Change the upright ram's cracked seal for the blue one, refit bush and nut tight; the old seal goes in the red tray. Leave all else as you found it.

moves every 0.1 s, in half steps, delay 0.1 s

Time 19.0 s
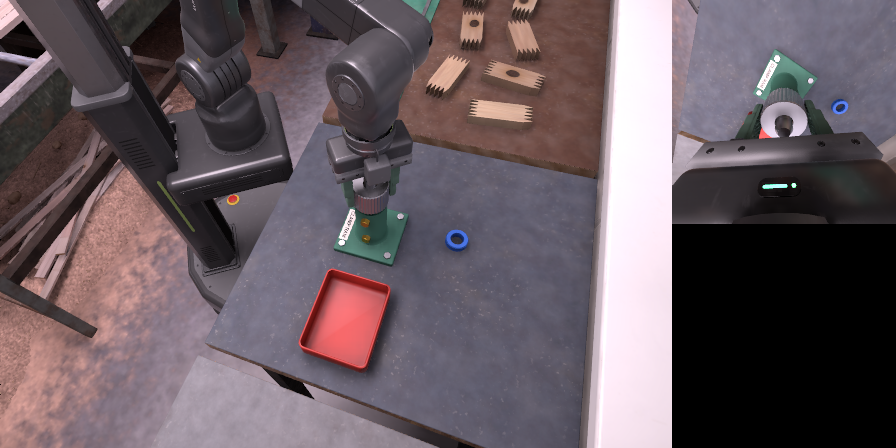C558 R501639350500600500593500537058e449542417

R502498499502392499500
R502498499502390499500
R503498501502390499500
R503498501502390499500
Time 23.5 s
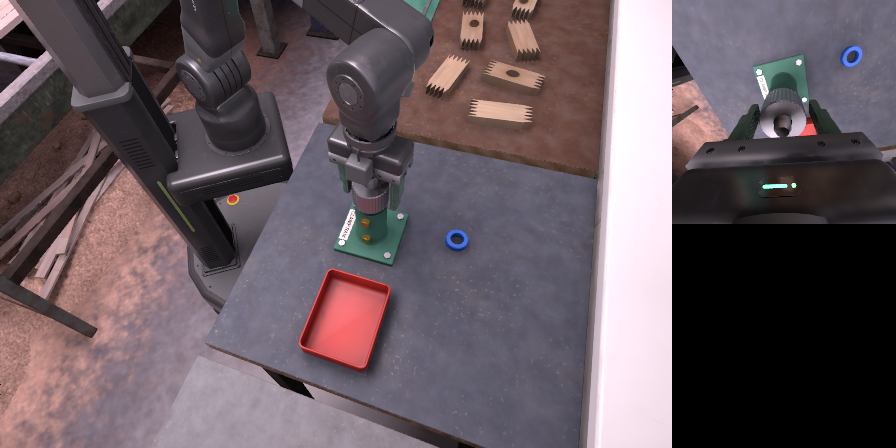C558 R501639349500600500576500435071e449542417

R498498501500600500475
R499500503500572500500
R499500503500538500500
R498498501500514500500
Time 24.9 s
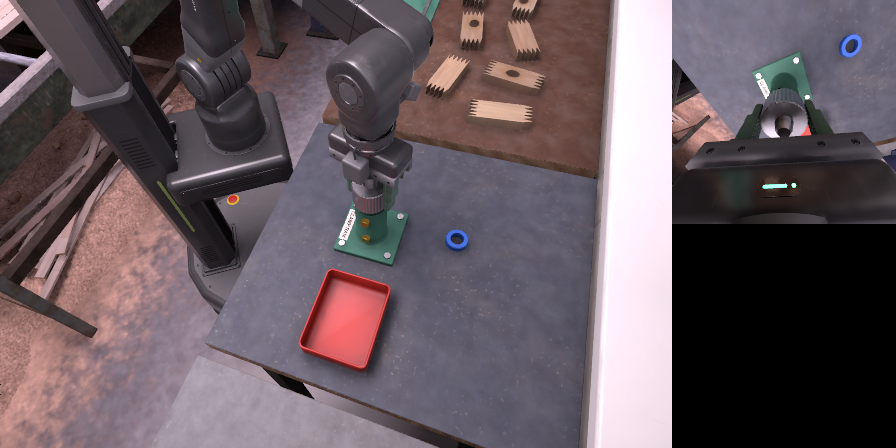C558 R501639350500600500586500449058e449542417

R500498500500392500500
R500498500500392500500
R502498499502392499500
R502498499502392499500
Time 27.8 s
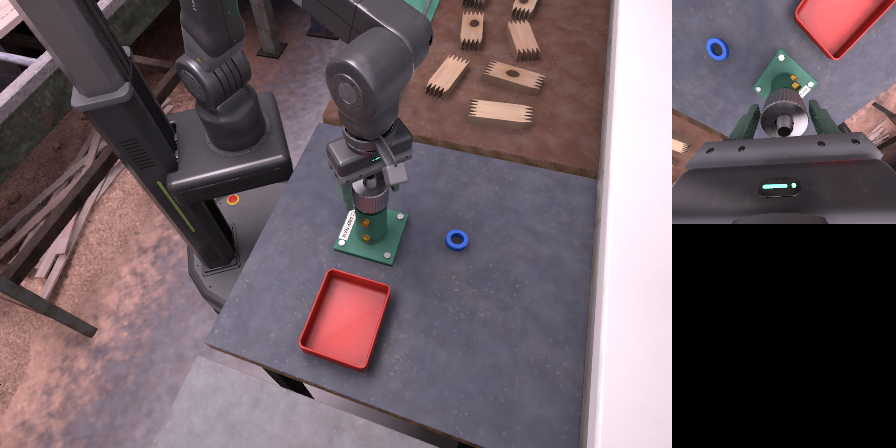C558 R501639349500600500405500469071e449542417

R499498503500606500500
R499498503500606500500
R498500501500608500500
R498500501500608500500
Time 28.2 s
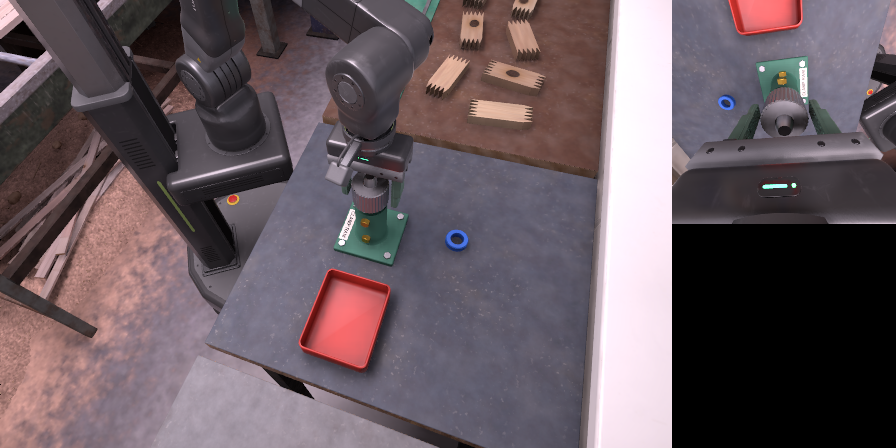C558 R501639349500600500412500547071e449542417

R499498503500606500500
R501498502500606500500
R501498502500606500500
R498500501500606500500
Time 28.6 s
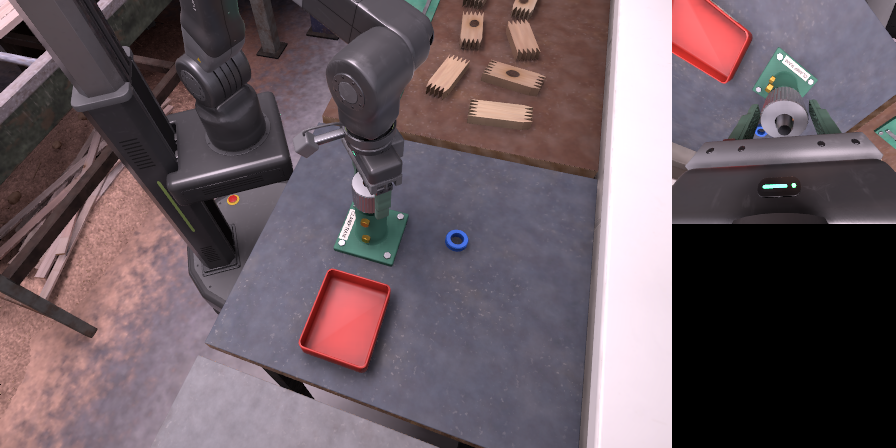C558 R501639349500600500484500599071e449542417

R498500501500606500500
R499498503500606500500
R499498503500606500500
R499498503500608500500
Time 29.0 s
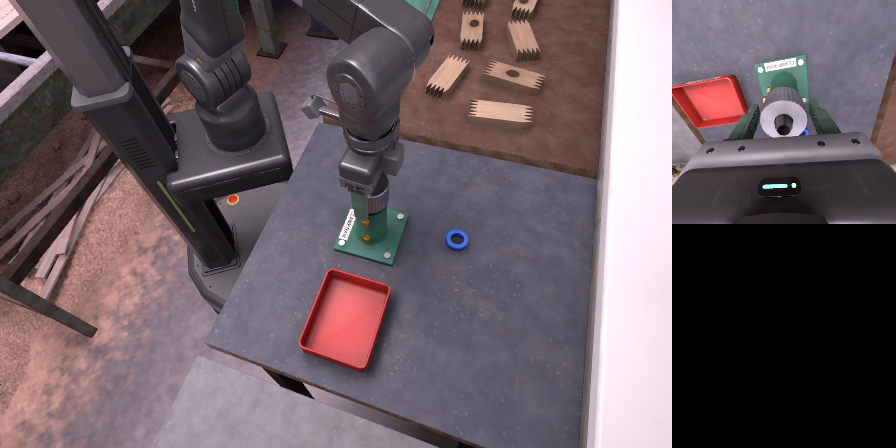C558 R501639349500600500552500586071e449542417

R498500501500608500500
R498500501500606500500
R498498501500606500500
R499498503500606500500
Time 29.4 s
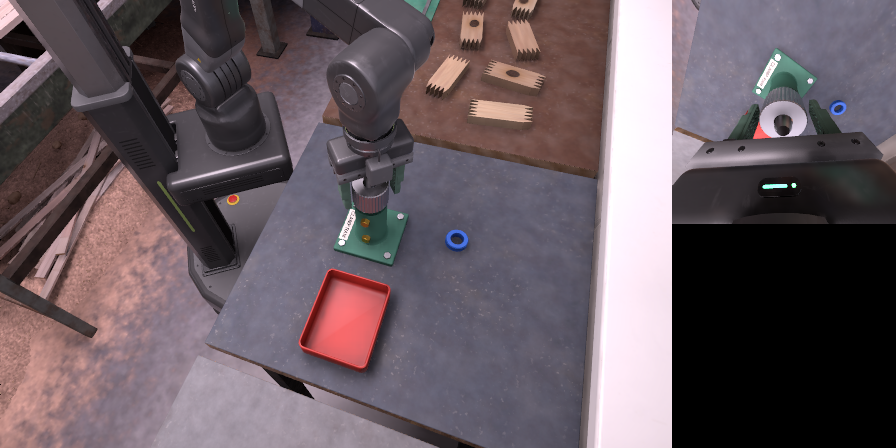C558 R501639349500600500599500511071e449542416

R499498503499606498500
R499498503499606498500
R498498501500606500500
R498500501500608500500
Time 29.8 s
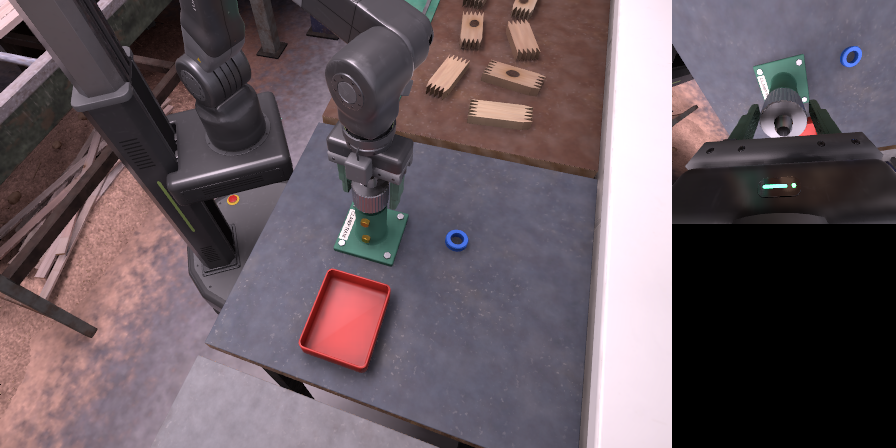C558 R501639349500600500583500444071e449542417

R498500501500602500475
R499498503500570500500
R501498502500538500500
R501500502500516500500
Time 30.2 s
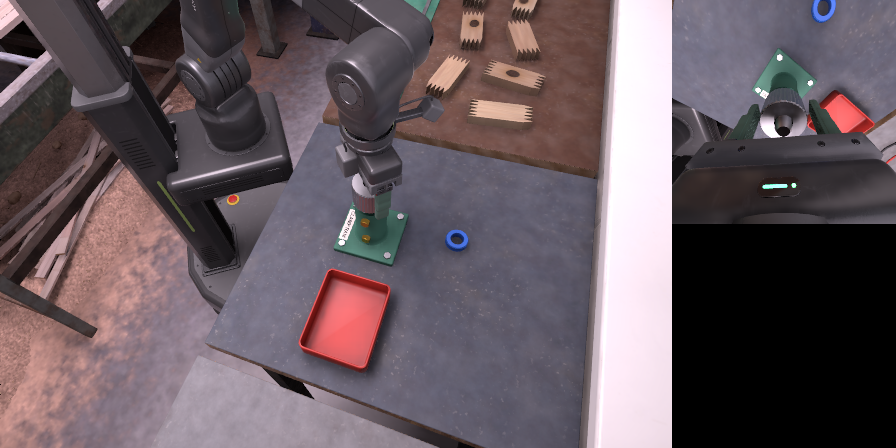C558 R501639349500600500532500405059e449542417

hold
hold
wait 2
R500498500499454498500
R500498500499410498500
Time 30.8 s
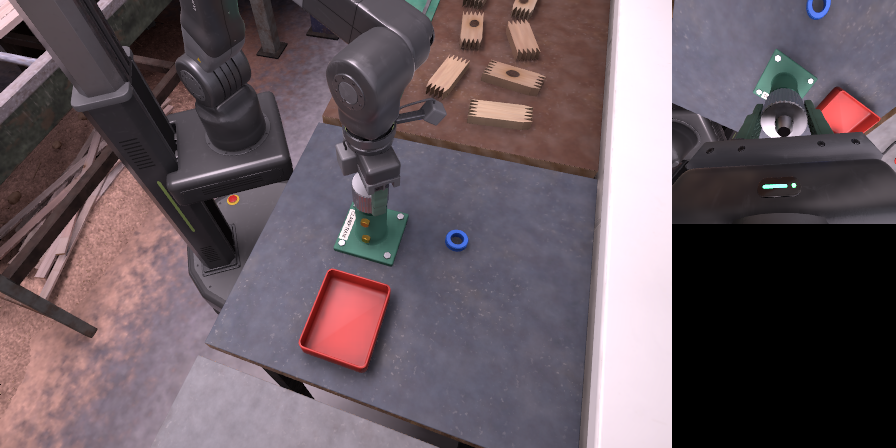C558 R501639350500600500534500406058e449542417

R500498500500394500500
R500498500500390500500
R500498500500390500500
R500498500500392500500
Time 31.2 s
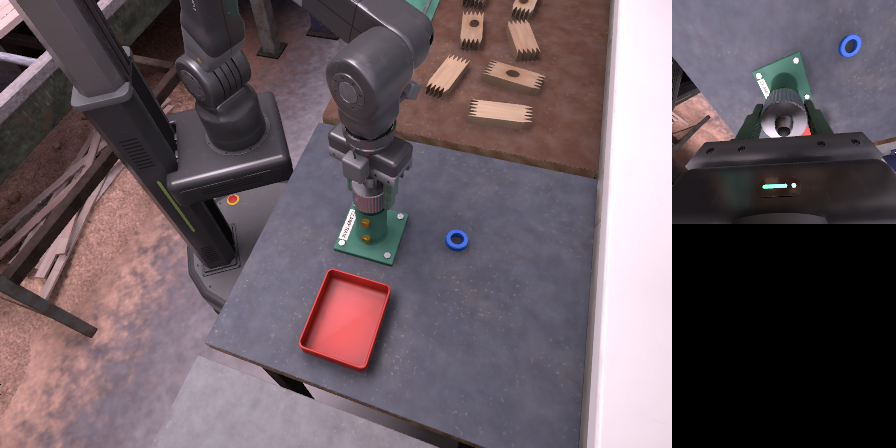C558 R501639350500600500586500449058e449542417

R500498500500392500500
R502496499500390500500
R502496499500390500500
R502496499500390500500
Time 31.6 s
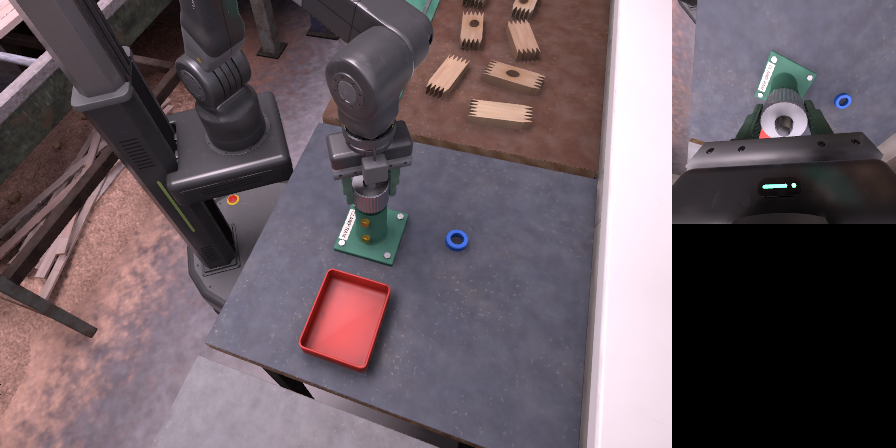C558 R501639350500600500596500527058e449542417

R502496499502392499500
R502496499502392499500
R503496501500390500500
R503496501502390499500
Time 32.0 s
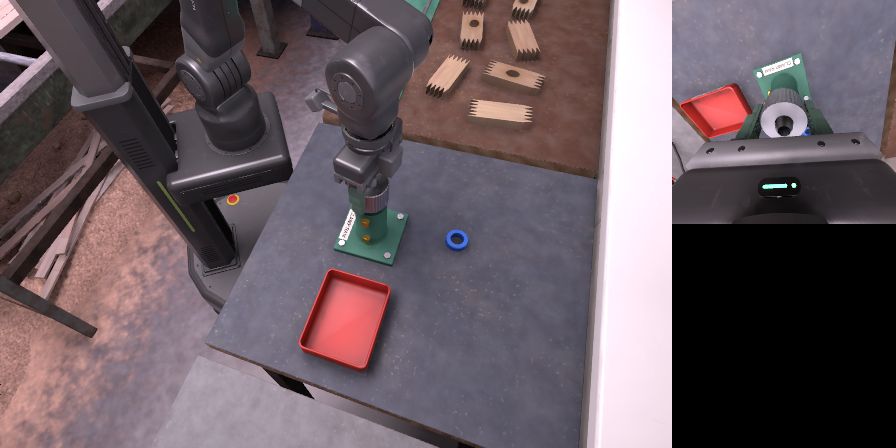C558 R500639350499600500537500593058e449542417

R503494501502392499500
R503494501502392499500
R503494501502390499500
R503494501502390499500
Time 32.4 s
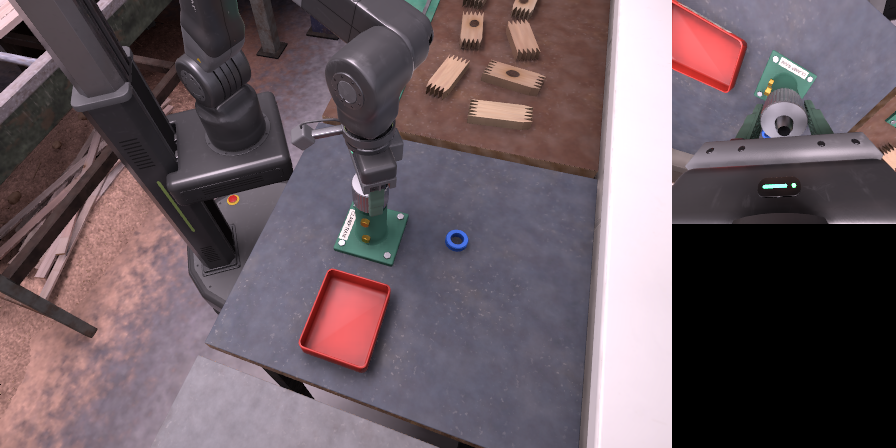C558 R500638349499600500468500595058e449542417

R504494503502390499500
R502494503502390499500
R502494503502392499500
R502494503500392500500
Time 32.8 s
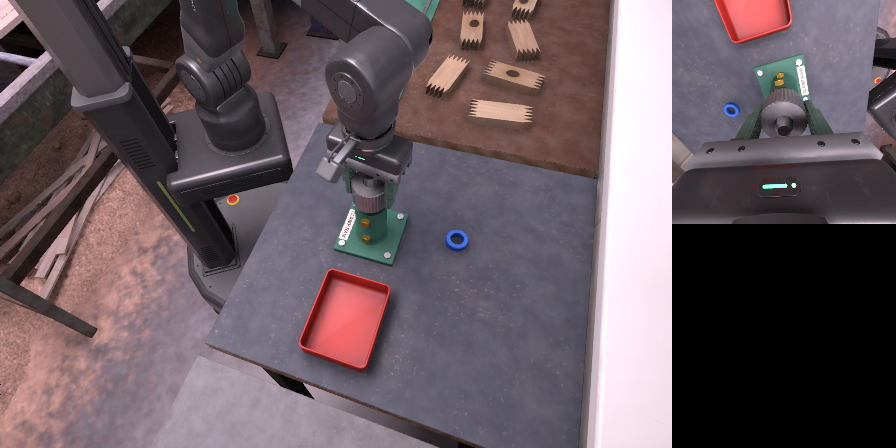C558 R501638349500600500409500541058e449542417

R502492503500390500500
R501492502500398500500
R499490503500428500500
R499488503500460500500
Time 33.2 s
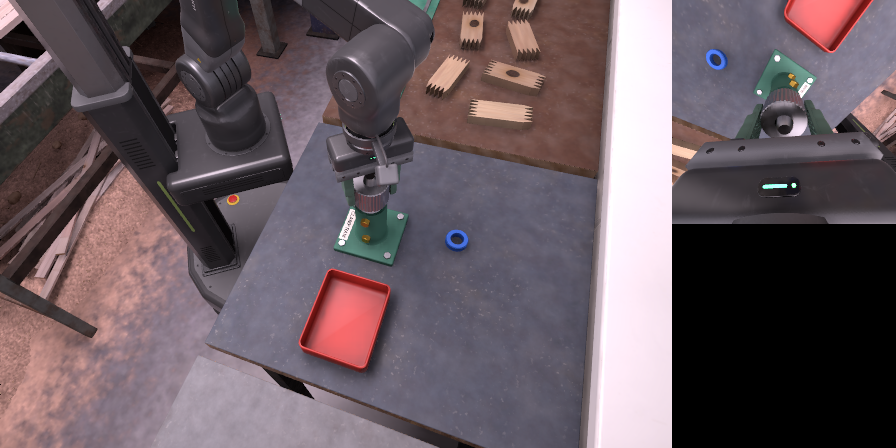C558 R501638349500600500409500458058e449542417

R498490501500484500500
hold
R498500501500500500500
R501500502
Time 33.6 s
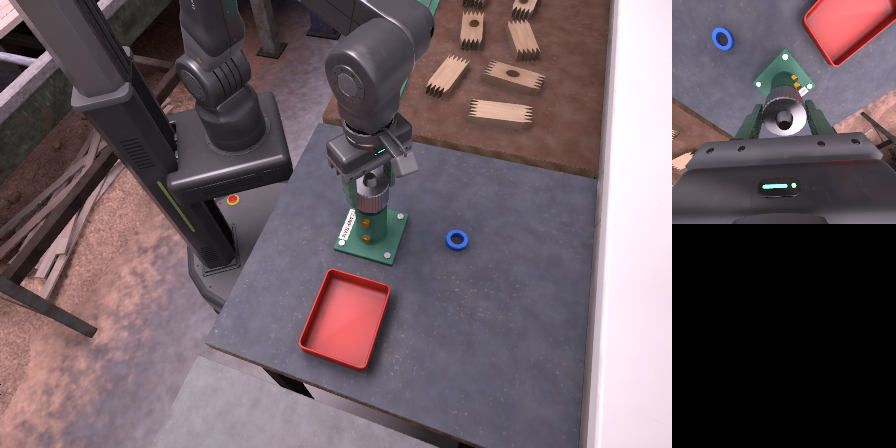C558 R501636349500600500415500447059e449542417

hold
hold
R501500502500500500514
hold
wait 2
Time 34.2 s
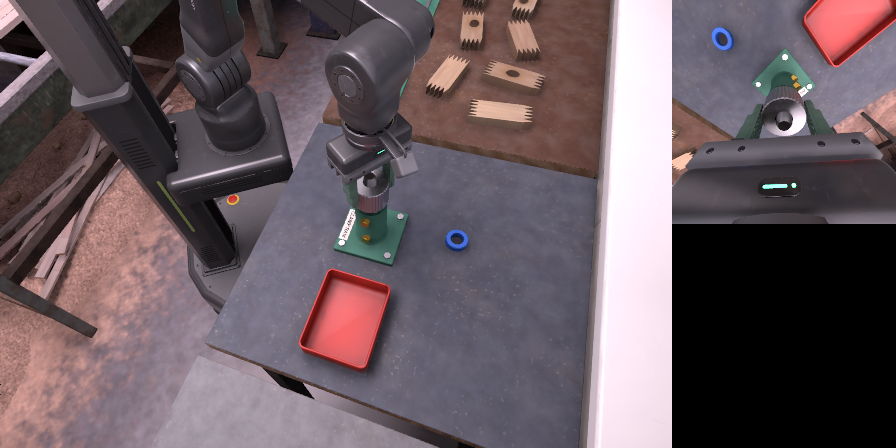C558 R501636349500600500415500447057e449542417

hold
hold
R497500504500524500500
R497504504500564500500
